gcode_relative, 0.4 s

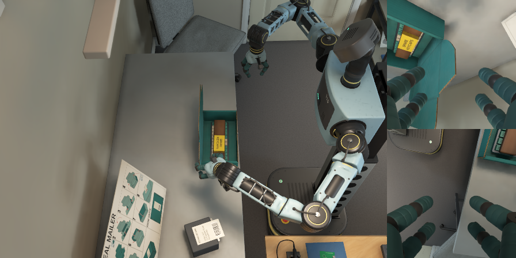R 355 -274 1076, -2 0 -100, 98 17 -2, 42, tips 19 -29 131, 19 29 131, -19 29 131, -19 -29 131. L 568 189 1050, 34 -58 -74, 86 52 0, 62, tips 18 39 131, 19 -39 131, -19 -39 131, -19 39 131. Base. Camera 549 916 2409, 5 -55 -83, -100 -2 -5

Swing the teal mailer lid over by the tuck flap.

T1 G91 G1 X51.2 Y33.2 Z14.2 A-0.8 B2.9 C37.1 S41.8
T2 G91 G1 X14.4 Y-12.6 Z-25.5 A0.2 B-0.2 C0.4 S62.8
